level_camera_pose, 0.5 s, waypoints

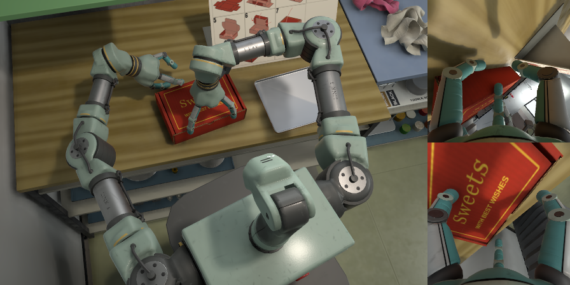R 21 1034 555, 2 100 -5, 39 -6 -92, 142, tips 0 -81 145, 67 39 147, -68 39 147. L -85 1062 692, 68 69 25, -1 -33 95, 53, tips 0 35 147, 30 -17 147, -29 -18 147. Base. Camera 1116, 4 91 40, 100 -4 0
R505758389502600495539494408142t500500500i500500500m500500500 L479766423568569525499467595053t500500500i500500500m500500500 B500500500

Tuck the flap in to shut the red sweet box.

R506760388504600491539491408139t500506502 L478765423568569525499467594054m498498500
